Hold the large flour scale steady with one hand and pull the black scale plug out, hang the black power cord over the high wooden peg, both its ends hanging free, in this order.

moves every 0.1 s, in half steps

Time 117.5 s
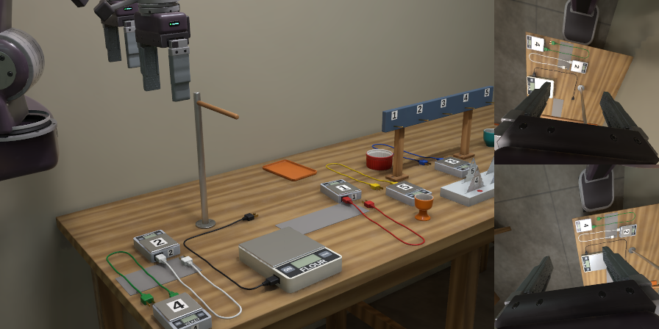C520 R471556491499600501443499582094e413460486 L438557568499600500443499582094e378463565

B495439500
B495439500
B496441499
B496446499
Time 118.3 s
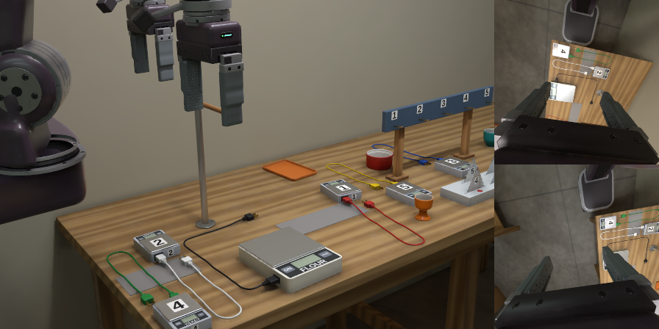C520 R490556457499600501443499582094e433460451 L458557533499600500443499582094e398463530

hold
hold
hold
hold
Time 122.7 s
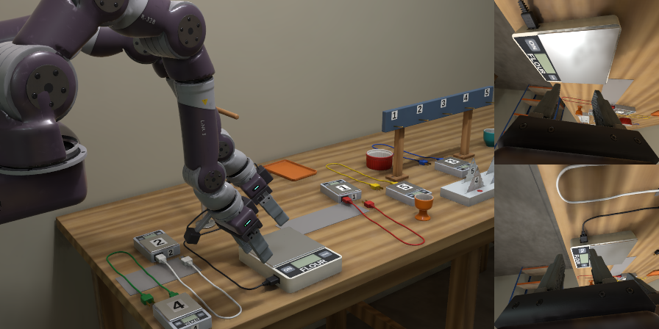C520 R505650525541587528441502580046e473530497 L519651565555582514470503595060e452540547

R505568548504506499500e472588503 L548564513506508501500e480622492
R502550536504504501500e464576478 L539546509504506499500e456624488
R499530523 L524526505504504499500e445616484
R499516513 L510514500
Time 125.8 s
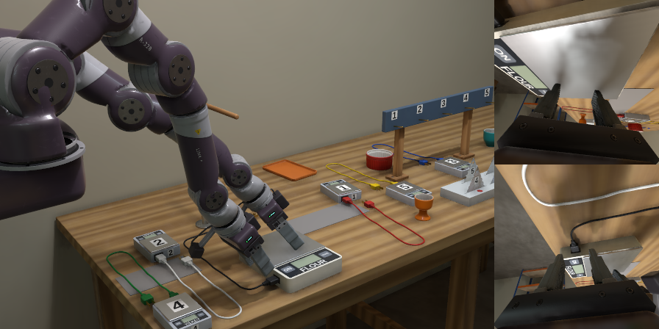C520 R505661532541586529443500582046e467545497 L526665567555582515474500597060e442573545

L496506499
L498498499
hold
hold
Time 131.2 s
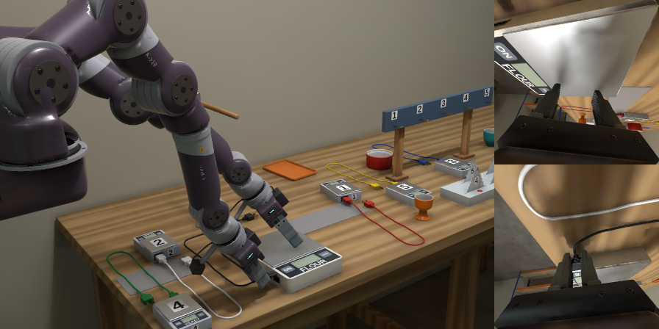C520 R505667531541586531442498581019e468553496 L526661567555582515474500597060e443569545

R498418509520502497500 L447426500500498498500
R500410516527506502500 L416430501500494498500
R508408533532510505500 L400436503500494498500
R515410548534514504500 L399444505500494498500
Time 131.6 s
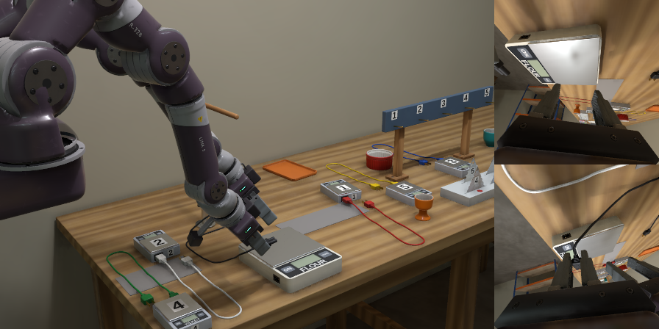C520 R506648536542579545447481582019e466539491 L508647568556581517471500596060e439545546

R521412561534516504500 L399448509500492498500
R524410568534518504500 L399446509501490498500
R524410568534518504500 L398448512501490498500
R522410569534516504500 L395454518501488498500
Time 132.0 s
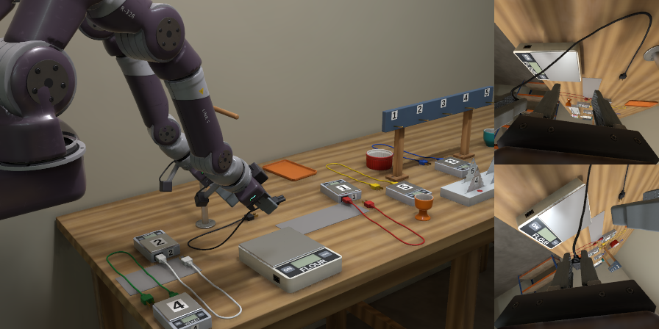C520 R511630550546568557459460582019e465530492 L487636570557579521465501594060e430527548

R522410569532516505500e488476501 L397468535501482498500
R522410569532516507500 L400482554502476500500
R522412567533514509500e494488499 L403494566502472500500e468484538
R521412565531514511500 L402498570501470498500
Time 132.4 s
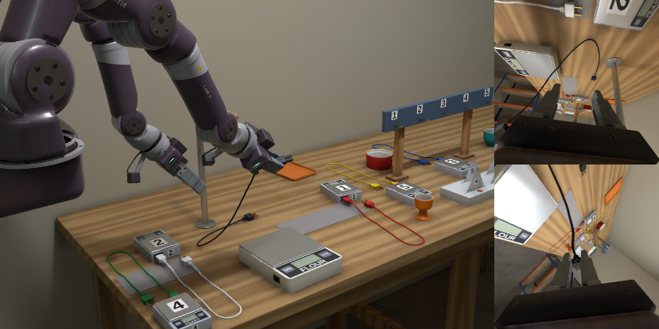C520 R516611565550556566471439574019e462525492 L466633582554578531449501586060e421520553

R518408559526514516500 L402496570503468497500
R510406553521514520500 L402496570503468497500
R501402549518512523500 L399496569503466497500
R493400547518512525500 L397496569504464499500
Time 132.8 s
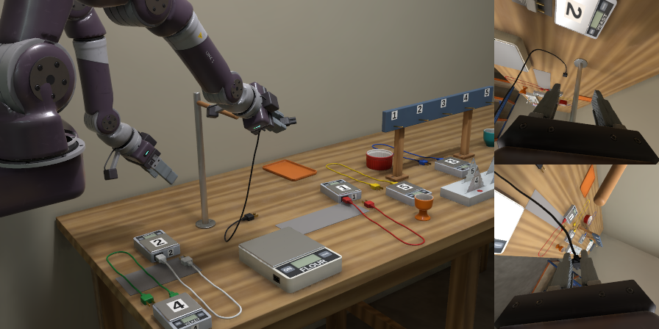C520 R518591577548553570488425565019e461516493 L446632597547577543431501572060e412519562

R477412549518510525500 L399494569504464499500
R459424551516508525500 L403494568504466499500
R447448547514504523500 L413496559504468499500
R444468542513500520500 L428496550504474499500
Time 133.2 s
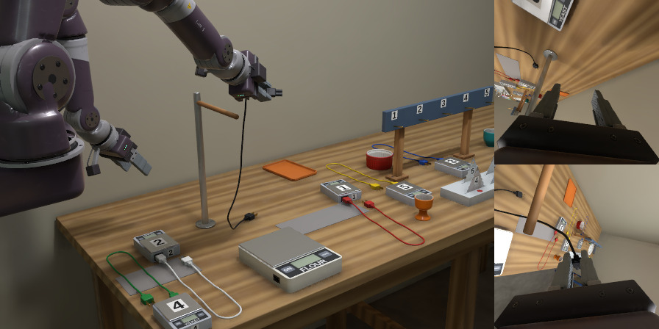C520 R510578587543553573505418557019e457508494 L428632610537575554416501555060e402519570

R457482529509498512500 L449496535504480499500
R473490515504498507500 L470496519502488501500
R487496505503500503500 L485498508502494501500
R496498499
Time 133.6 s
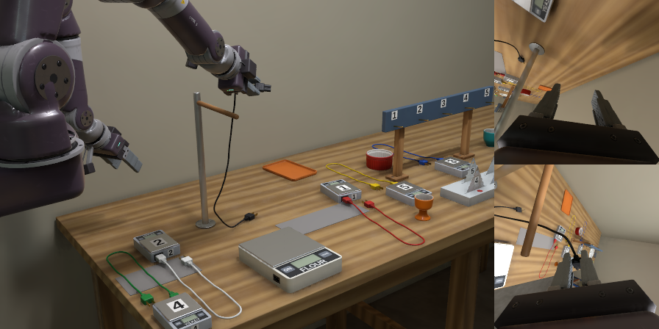C520 R505576591540553575509416554019e455507496 L422632614533575558413501549060e398519572

hold
hold
hold
hold
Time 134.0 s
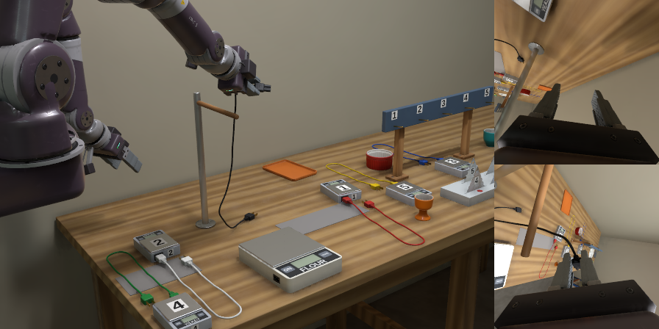C520 R505576591540553575509416554019e454507496 L422632614533575558413500549060e398519572

R497498495
R496496493 L501498496
R496496493
L501498496
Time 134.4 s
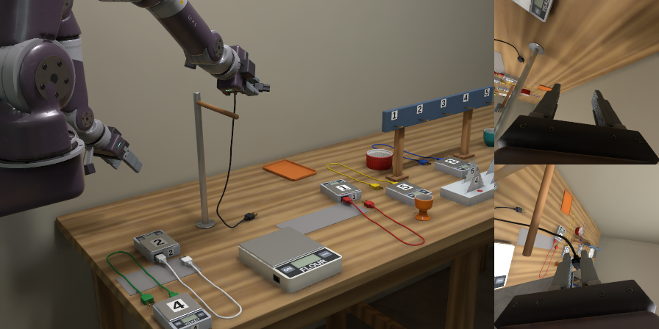C520 R504576590540553575509416554019e454507495 L422632614532575558413500549060e399520572

hold
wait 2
R492498494
R483498488500498500500
R467498481500496500500
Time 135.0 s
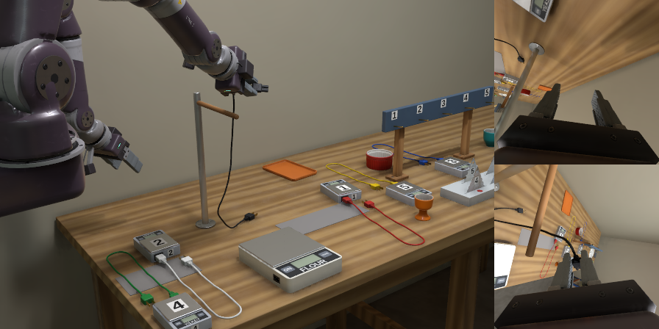C520 R503576589540553575509416554019e453506494 L422632614532575558413500549060e399520572

R451500477500494502500
R433502470502496508500e471488472
R422506465506500515500
R424526465508504525500
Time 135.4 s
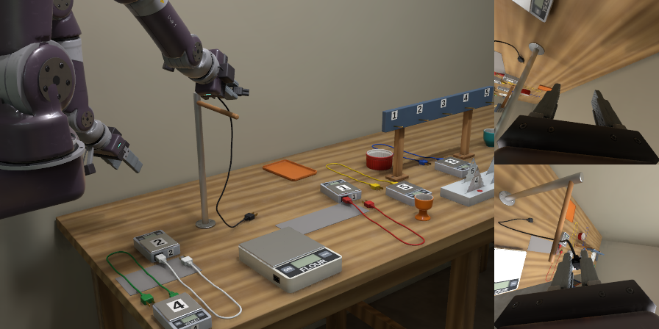C520 R490577583535553577512416553019e447503489 L422632614533575558413500549060e399520572

R435548470511510530500
R456574480512514532500
R474592488512516532500
R484598493511518530500
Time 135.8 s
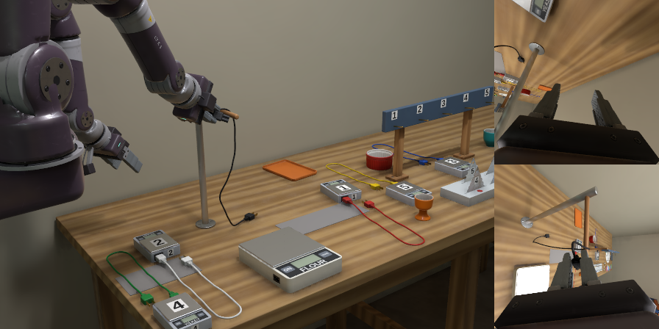C520 R480591579531555578536417544019e446508490 L422632614533575558413500549060e399520572

R489598496511518530500
R491594506511518528500
R492588516508516527500
R493586524508516527500
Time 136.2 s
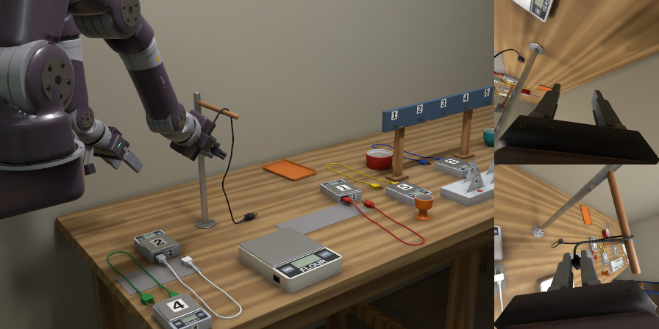C520 R478611581529556578557425532019e448523498 L422632614532575558413500549060e399520572

R495584530508514527500
R495584532510514526500
R495582532508516527500
R495582530508516527500
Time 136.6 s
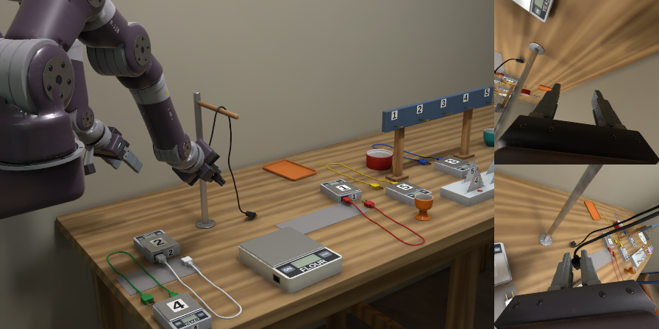C520 R478630589527556578574436520019e449540506 L422632614532575558413500549060e399520571

R497582530508516525500
R497582530508516525500
R495578530508514525500
R495566524507512521500
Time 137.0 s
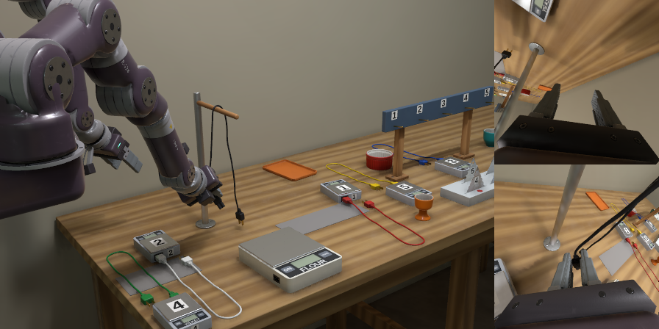C520 R477647596525557578587451508019e449560510 L422632614532575558413500549060e399520571

R496554517506510517500
R498536511503508512500e499544504
R499520504501504506500e500524508 Le500502500
R500508500500502502500
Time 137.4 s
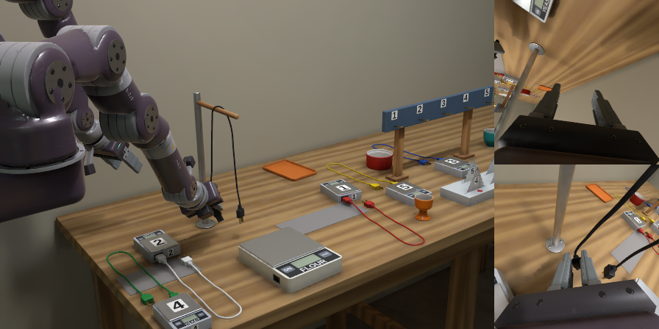C520 R476656599525558578591459502019e449570511 L422632614532575558413500549060e399520571

R500500500
hold
hold
hold
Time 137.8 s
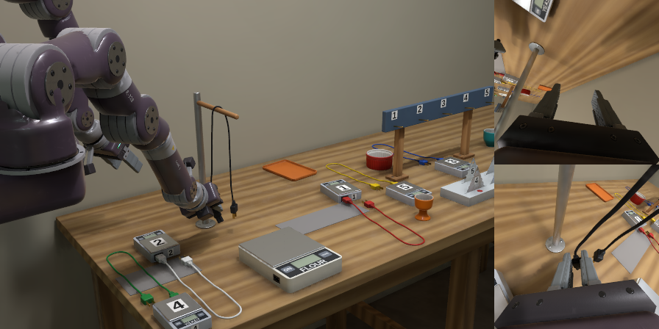C520 R476656600525557578591459501019e449571511 L422632614533575558413500549060e399520571

hold
hold
hold
hold
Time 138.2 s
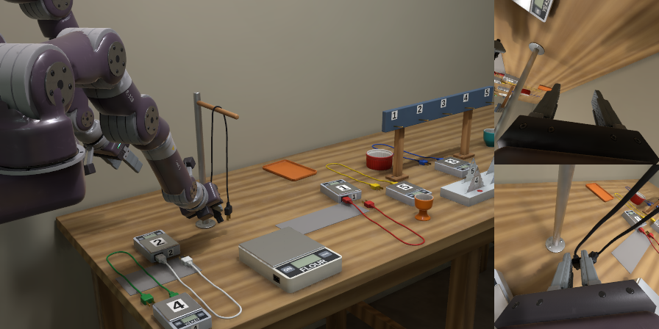C520 R476656600525557578591459501019e449571511 L422632614533575558413500549060e399520571

hold
hold
hold
hold
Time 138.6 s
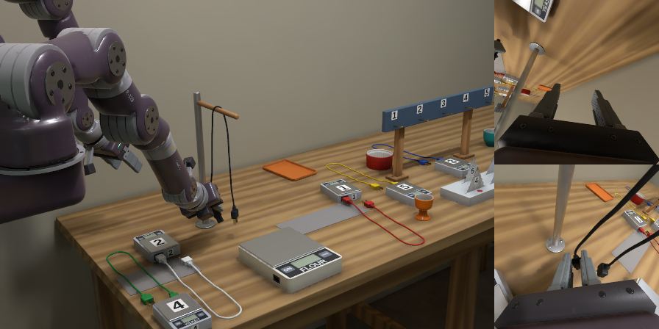C520 R476656600525557578591459501019e449571511 L422632614533575558413500549060e399520571

hold
hold
hold
hold
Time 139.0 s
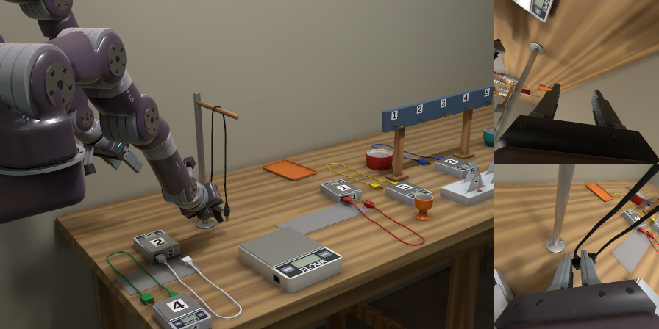C520 R476656600525557578591459501019e449571511 L422632614533575558413500549060e399520571

hold
hold
hold
hold
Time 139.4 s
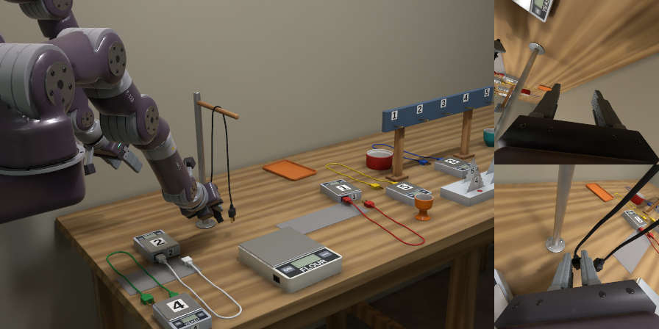C520 R476656600525557578591459501019e449571511 L422632614533575558413500549060e399520571

hold
hold
hold
hold
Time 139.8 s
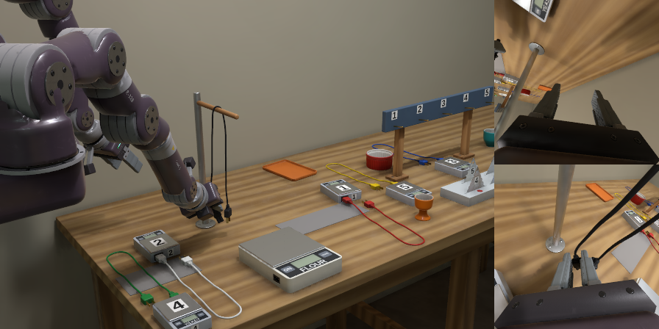C520 R476656600525557578591459501019e449571511 L422632614533575558413500549060e399520571

hold
hold
hold
hold
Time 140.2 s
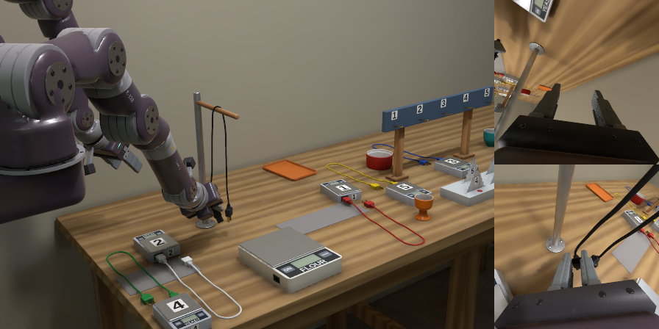C520 R476656600525557578591459501019e449571511 L422632614533575558413500549060e399520571

hold
hold
hold
hold
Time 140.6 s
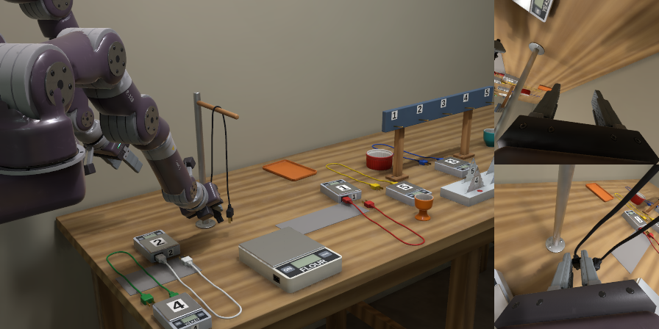C520 R476656600525557578591459501019e449571511 L422632614533575558413500549060e399520571

hold
hold
R500498498500500502540
R500498498500500502540
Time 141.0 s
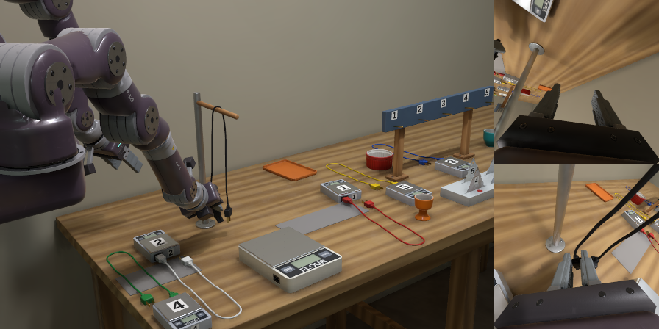C520 R476656600525558578591459501020e449571511 L422632614533575558413500549060e399520571

R499498496500500500539
hold
R500496498
R499494494
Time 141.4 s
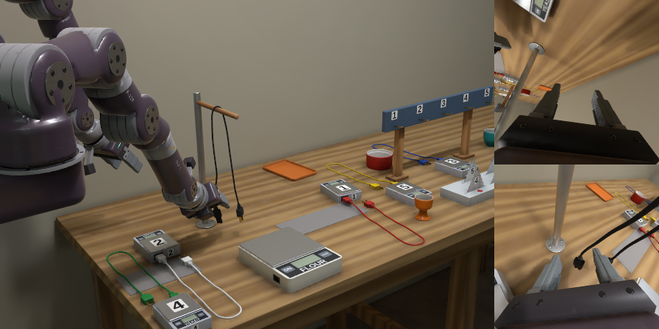C520 R476656600525558578591459501059e449571511 L422632614533575558413500549060e399520571

R497490486
R492480475
R487468462
R482456449
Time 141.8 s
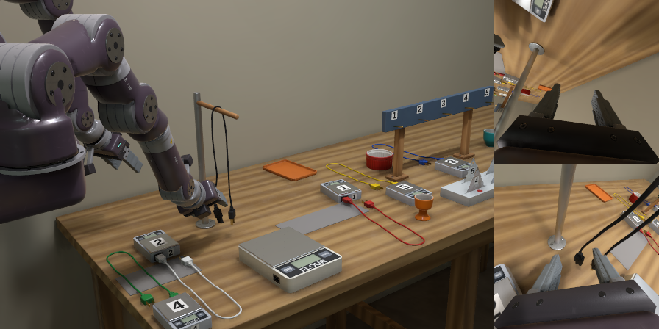C520 R475653595525558578591459501059e449564510 L422632614533575558413500549060e399520571

R479446439
R482444441
R484448450
R490460465
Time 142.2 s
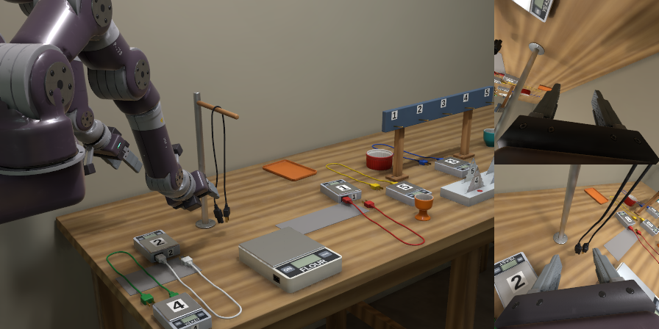C520 R471642583525558578591459501059e447547506 L422632614533575558413500549060e399520571

R493474479
R497486488
hold
hold
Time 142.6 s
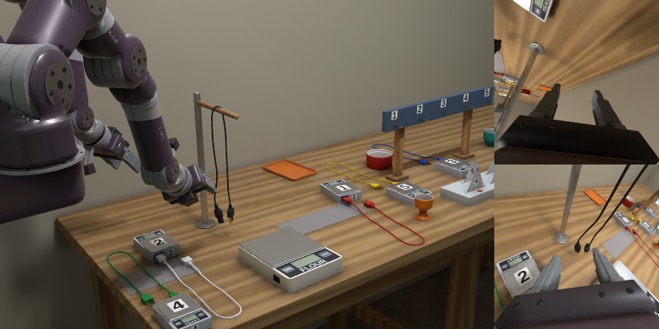C520 R470638580525558578591459501059e447543505 L422632614533575558413500549060e399520571

hold
hold
hold
hold
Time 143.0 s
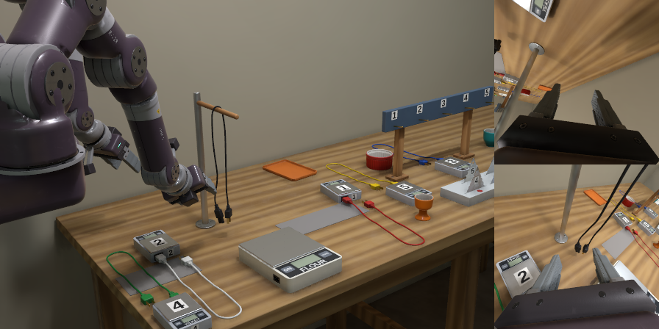C520 R470638580525558578591459501059e447543505 L422632614533575558413500549060e399520571

hold
hold
hold
hold
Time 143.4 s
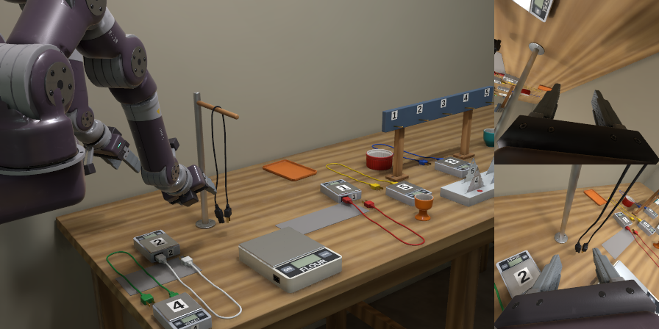C520 R470638580525558578591459501059e447543505 L422632614533575558413500549060e399520571

hold
hold
hold
hold
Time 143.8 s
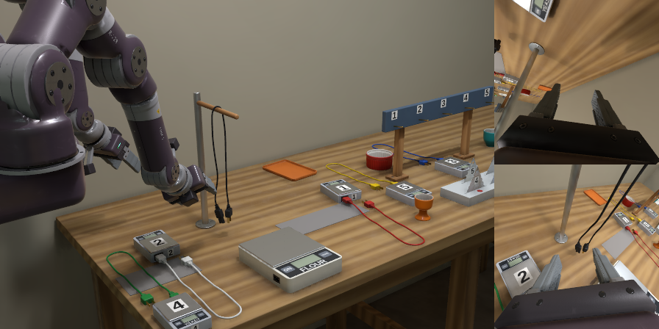C520 R470638580525558578591459501059e447543505 L422632614533575558413500549060e399520571

hold
hold
hold
hold
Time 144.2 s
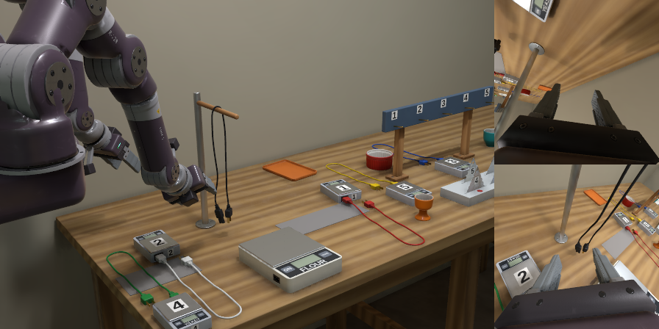C520 R470638580525558578591459501059e447543505 L422632614533575558413500549060e399520571

hold
hold
hold
hold
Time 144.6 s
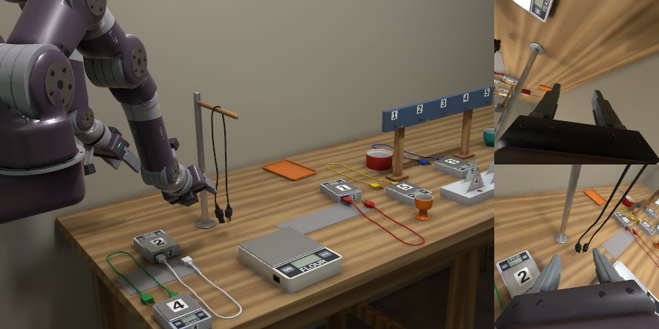C520 R470638580525558578591459501059e447543505 L422632614533575558413500549060e399520571

done
